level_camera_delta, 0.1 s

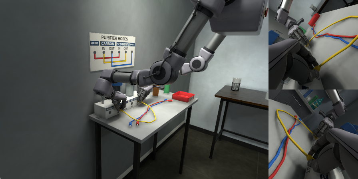R 61 379 1071, -42 89 -19, -46 -38 -80, 7, tips 14 37 123, 22 60 127, 5 58 126, -12 43 55, -28 40 51. L -68 378 907, -2 94 35, -69 24 -68, 6, tips 15 -37 124, 21 -59 127, 5 -57 125, -12 -44 55, -28 -41 50. Base. Camera 421, 1 27 96, 100 -4 0

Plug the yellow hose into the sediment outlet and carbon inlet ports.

R490497511502502501493t507541475i498472486m500476486r500500500l500500500 L488496507501499503494t507457474i498532484m500523487r500500500l500500500
